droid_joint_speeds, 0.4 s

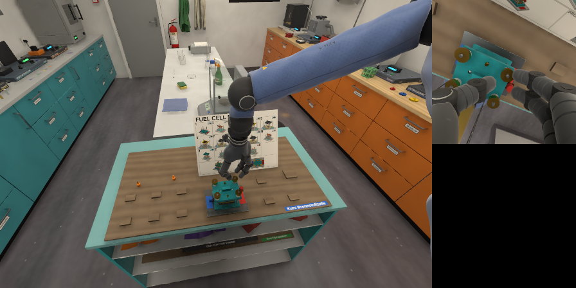R joints 113 31 -121 126 -63 4 -116, 602 -114 164, 1 0 -100, 45 -89 0, 23, tips 0 -24 176, 15 22 178, -15 22 178. Torso joints 771. Base. Head -4 42. Camera 140 -11 754, 74 -4 -67, -6 -100 0

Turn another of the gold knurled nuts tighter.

[0.00, -0.03, -0.14, -0.04, 0.13, -0.04, -1.59, 0.85, 0.000, 0.000, 0.000, 0.000, 0.000, 0.000, 0.000, 0.000, 0.000, 0.001, 0.000, 0.000, 0.000, 0.00, 0.00]
